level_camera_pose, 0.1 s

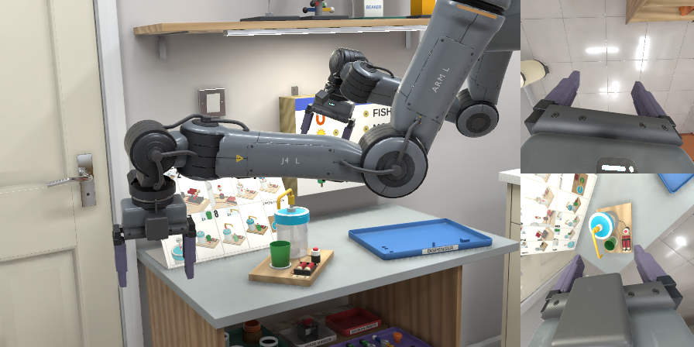R 148 241 1578, -29 94 18, 89 33 -32, 94. L -178 342 947, -6 99 15, 96 1 28, 94. Base. Camera 570, -1 20 98, 100 4 0
R537560644471594518589533468094 L455586487494599515596501528094 B500500500

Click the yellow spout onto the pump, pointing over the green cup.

done
